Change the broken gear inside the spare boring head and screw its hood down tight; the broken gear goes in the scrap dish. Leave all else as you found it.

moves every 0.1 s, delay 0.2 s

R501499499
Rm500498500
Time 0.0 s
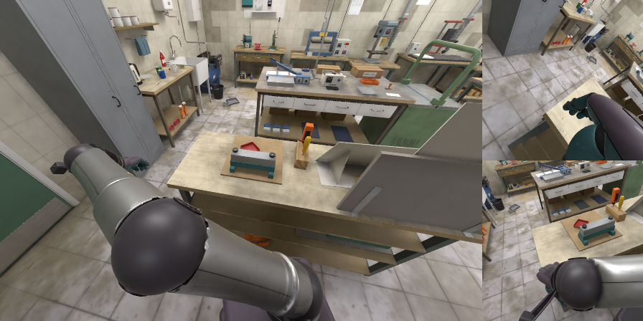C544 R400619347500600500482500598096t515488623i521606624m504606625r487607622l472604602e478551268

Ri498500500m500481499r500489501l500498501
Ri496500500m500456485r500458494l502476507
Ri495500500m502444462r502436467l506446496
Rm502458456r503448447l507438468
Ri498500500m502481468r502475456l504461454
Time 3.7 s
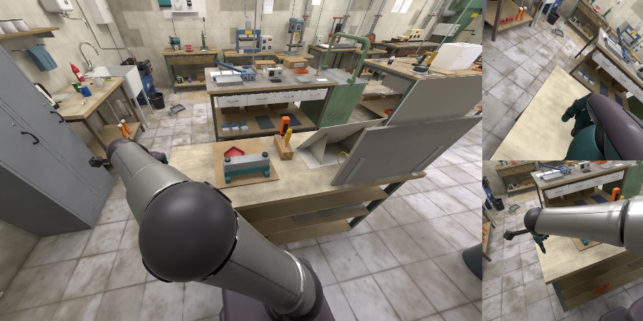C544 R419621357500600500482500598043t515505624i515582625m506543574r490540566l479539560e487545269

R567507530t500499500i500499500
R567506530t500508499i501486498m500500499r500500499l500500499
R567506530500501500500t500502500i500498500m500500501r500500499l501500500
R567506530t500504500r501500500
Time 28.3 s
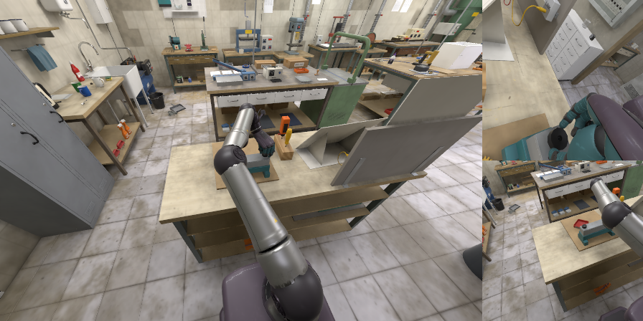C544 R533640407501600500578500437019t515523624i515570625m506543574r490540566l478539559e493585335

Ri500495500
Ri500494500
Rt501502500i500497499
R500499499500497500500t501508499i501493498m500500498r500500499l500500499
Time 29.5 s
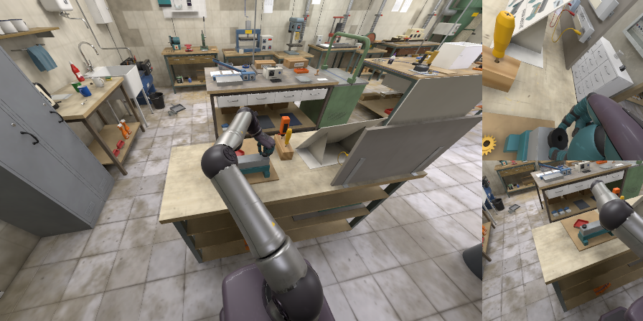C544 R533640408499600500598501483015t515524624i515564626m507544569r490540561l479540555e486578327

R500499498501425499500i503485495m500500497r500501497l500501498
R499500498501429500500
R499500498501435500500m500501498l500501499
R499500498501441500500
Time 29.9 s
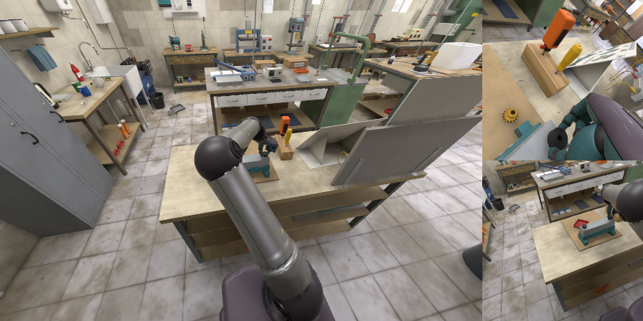C544 R533640408500600499579501561015t516524624i515564626m507544565r490541558l479540552e489559311

R499499498501447500500t499512497m500501498r499501499l500501499
R500499497501452500500
R500499497501455500500
R500499497501455501500r500502499
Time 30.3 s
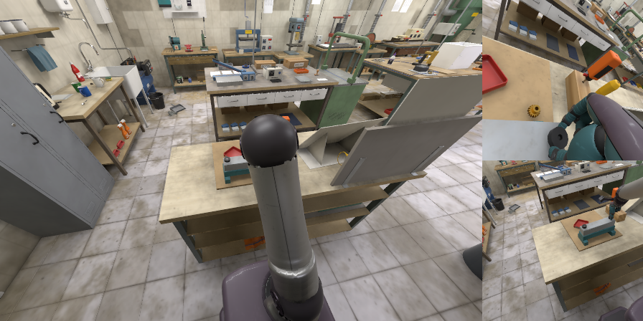C544 R532640409500600499526501596015t515525624i516565626m507545563r490542557l478541551e512545306

R500499497501454501500
R500499497501453501500
R500499497500446501500e562518516
R500499497500437501500
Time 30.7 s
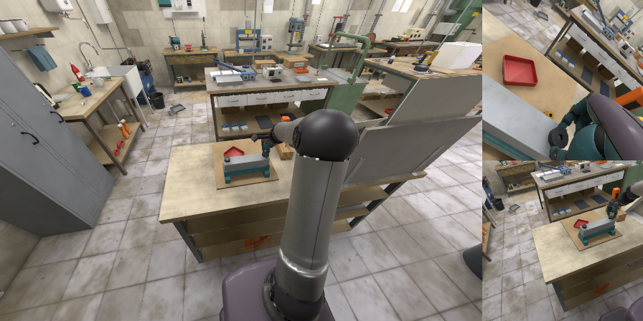C544 R532640408501600499477501597015t515526624i516565626m507545563r490543556l478542551e536543306

R500498497499429502500
R501498497500426502500
R502498497499424502500t503511497i502484495
R502499497500425502500
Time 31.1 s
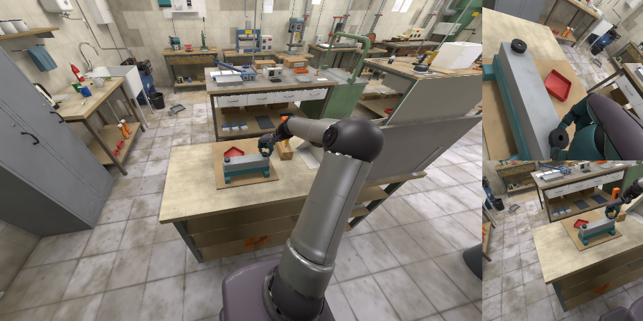C544 R531640408502600500420502560015t513525624i516565626m507545562r490543556l478542551e554550312

R502499497499434501500t503509498i501487496
R502499497499446501500t502505500i501491498
R502499497499463500500m500500501r500499501
R502499498499476500500t501504499i501492498l500500501
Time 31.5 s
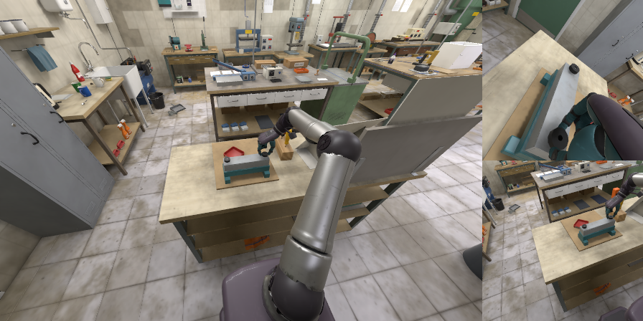C544 R531640408500600501401500484015t515524624i515565625m507545562r490543556l478542551e562567328

R502499498499489500500t500502499i500496499
R502499498499499500500t500500499i500500499m500500499r500501499l500500499
R502498498500511500500t500497500i500502500m500500499l500500499
R501496498500523499500t500495500i500503500
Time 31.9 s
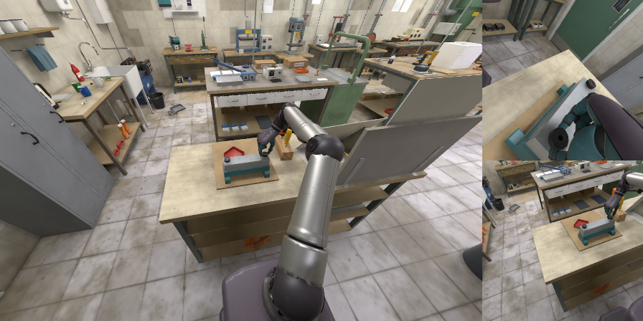C544 R532640408500600500409500458016t515524624i515566626m507545563r490542557l478542552e559576335

R500495499500539499500t500494501i500508500m500499504r500498502l500500501
R499494500500555500500t500498500i501508499m500498507r500499504l501498505
R500495500500567500500i500505499m500499509r500498507l501499504
R500495499501574500500t500501500i500501500l501498506
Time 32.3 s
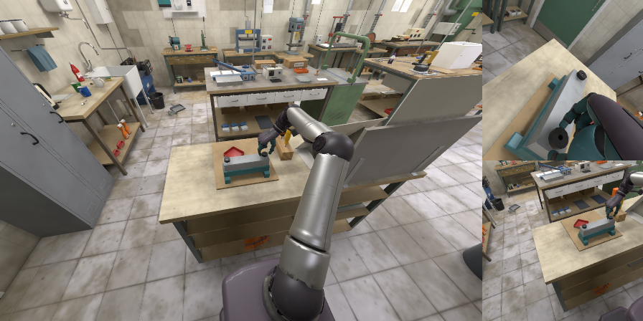C544 R532639408501600500401501484024t515519624i515572626m507544564r490542557l478541551e561571331

R501495499501576500500m499501505r500500504
R501496499501576500500r500500502l500499504
R502496499502571501500i500499500r500500502
R501497499502563500500m500500501
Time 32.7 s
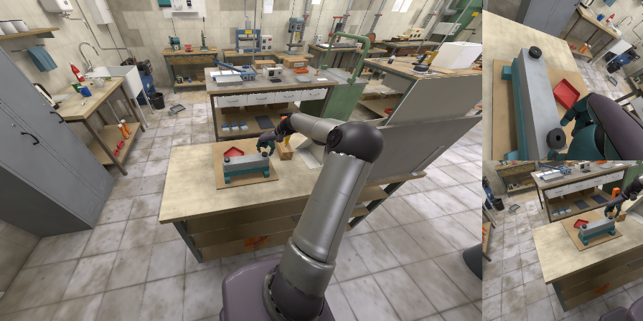C544 R532638408501600499420502560025t515519624i515575625m506544573r490541563l479539558e559554316

R502497499502557500500
R501497499502552500500r500499501
R501497499502548500500
R500497499502546500500
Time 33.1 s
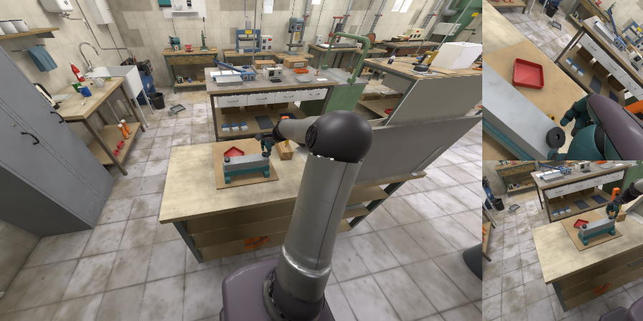C544 R532638408500600498477502597025t515519624i515575625m506544574r490541565l478539559e542543306

R500497499501547499500
R500498499501551499500e416520502
R501497500501555499500
R501497500501561498500
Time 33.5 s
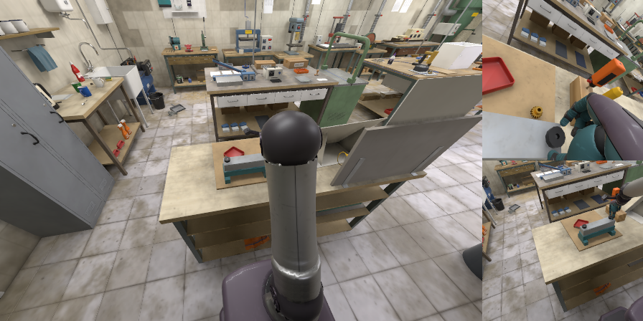C544 R532638408499600499529502596025t515519624i515575625m506544574r490540566l478539559e520542305

R501497500501567498500
R500499499501572498500
R499501499501575498500
R499502499500576499500
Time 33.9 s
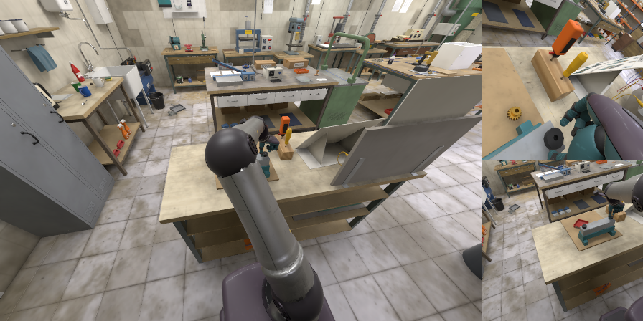C544 R533638408499600499583502556025t515519624i515575625m506544574r490540566l478539559e496553308

R500504498500576499500
R500505498499567499500
R500506497499555500500t500502500i500498500
R500504497499538500500t500505500i500495500
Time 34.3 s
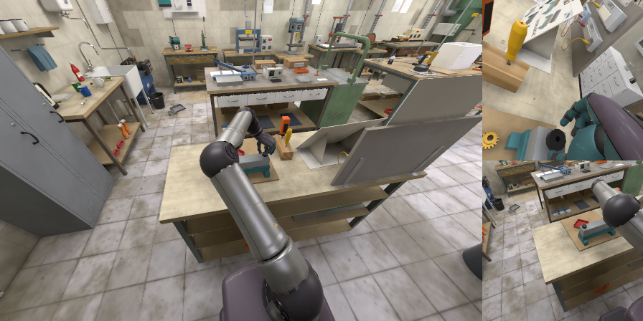C544 R533638408500600501597501476025t515520624i515575625m506544574r490540566l478539559e487572323

R501503497499524500500
R501501498499513500500t500504500i500495500
Rt500499500i500495500
R501500499500503501500i500495500
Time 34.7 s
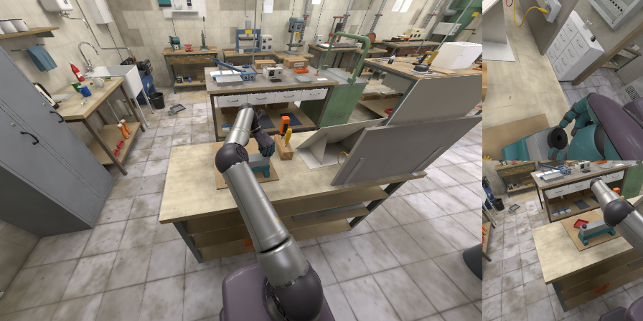C544 R533640407501600500579499438019t515523624i515571625m506544574r490540566l478539559e494583334

Ri500495500
Ri500495500
Rt500501500i500499500
R501500499500499500500t501507499i501494498m500500499
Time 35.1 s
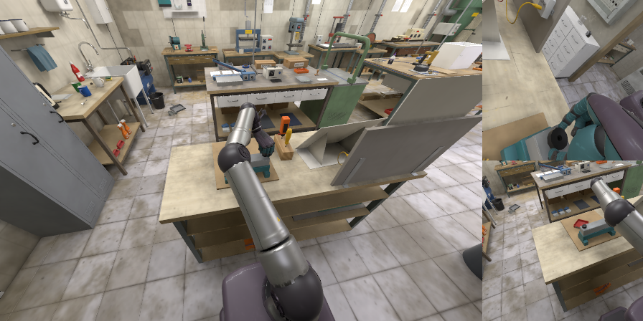C544 R533640407500600500576500435018t515522624i515566626m506544574r490540566l478539559e495584336

R501500499500496500500t501511498i501490497m500500497r500500497l501500497
R501500499500491500500
R501499499500482500500t501510498i501490497m500500497r500500497
R501499499500470500500t501510498m500500497r500500497l501501497
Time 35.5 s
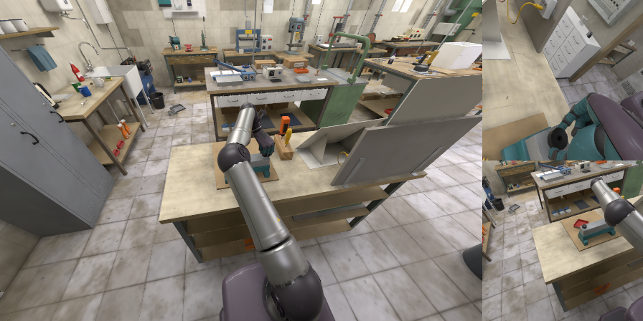C544 R533640407500600500577500437015t515524624i515564625m506544572r490540564l479539558e495584336

R501499500500453500500t500511498i502489497m500500497
R501499500500439500500t500512498i502488497m500500497r500500497
R501499500500430500500t500513497i502487496m500500497r500500497l500500498
R500499499501426500500t500514497i502486496m500500497l500500498
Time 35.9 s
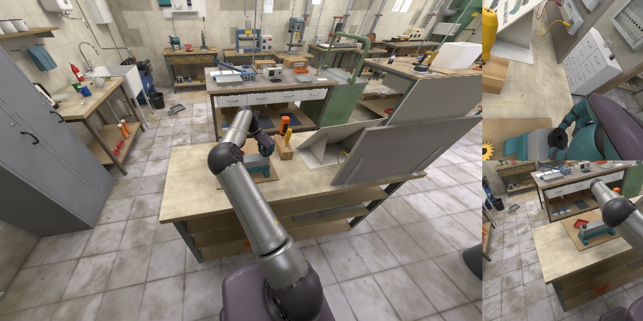C544 R533640408500600500595500468015t515524624i515564625m506544569r490540561l479540555e490578329

R500499499501424499500m500500497r500501498l500500498
R500499499501426499500m500500497l500501498
R500500499501431499500
R500500498501437500500m500501498r499501499
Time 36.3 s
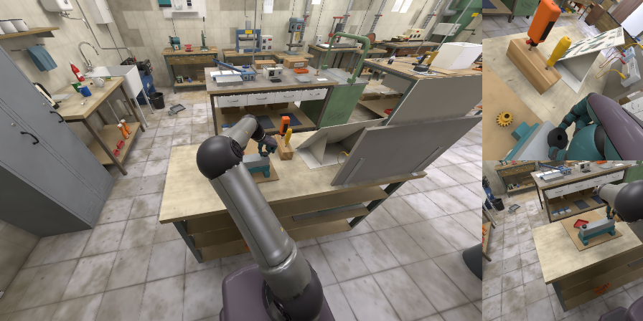C544 R533640408499600499588501547014t516525624i515564625m506544565r491541558l479540552e489561313

R500500498501444500500
R500499498501449500500
R500499498501453500500t498512497r500501499l500501500
R500499498501455501500
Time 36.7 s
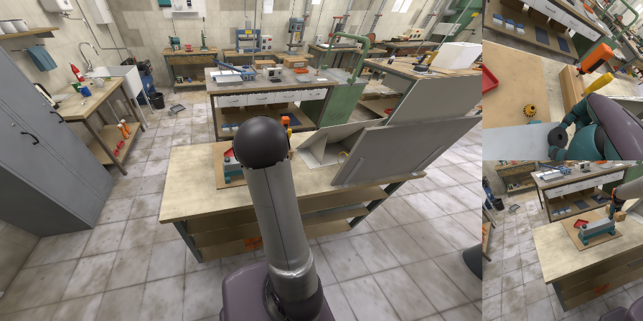C544 R532640408500600499537501593014t516526624i515565625m506545563r490542557l479541551e509546306

R500499498501455501500
R500499498500454501500
R501499498500453501500
R500499498500446502500
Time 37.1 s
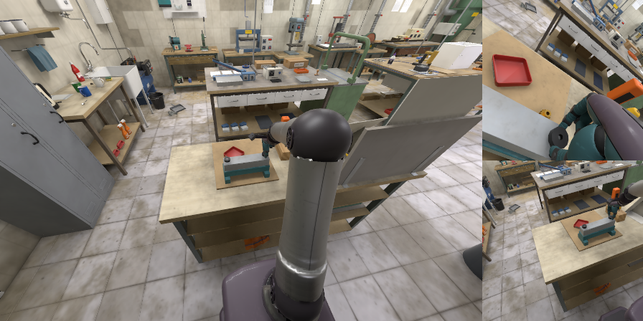C544 R532640408501600499488501599014t515526624i515565625m506545563r490542556l478542551e533542306

R500499497500437502500e563532524
R501499497500429502500
R501498497500425502500
R502498497500424502500i503484495r500501499
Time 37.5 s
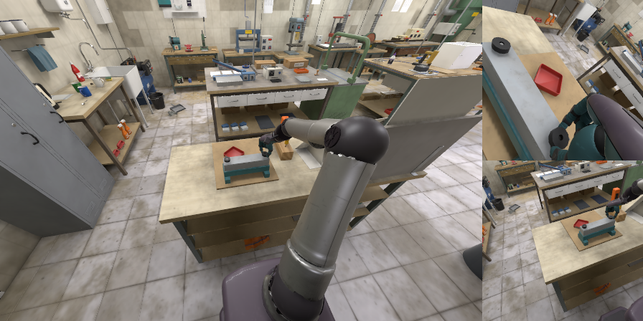C544 R531640408502600499433502574014t514526624i515565625m506545563r490542556l478542551e554548310

R502499497499425502500
R502499497499435501500
R502499498499448501500
R502499498499465500500
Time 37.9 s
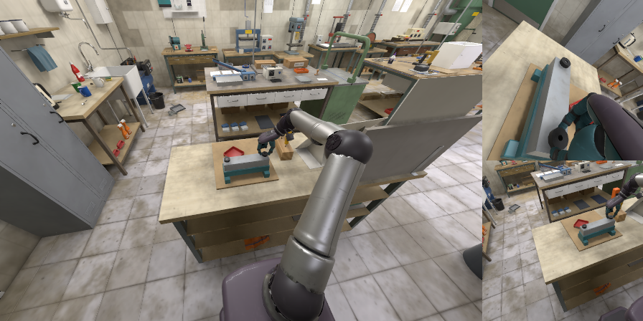C544 R531640408501600501400501499015t513525624i515565625m506545563r490543556l478542551e565564324

R502499498499478500500t502511497i502487496
R502499498499490500500t501504499i501495499
R501499498499500500500t500499500i500501500
R501498498500512500500t500497500i500502500
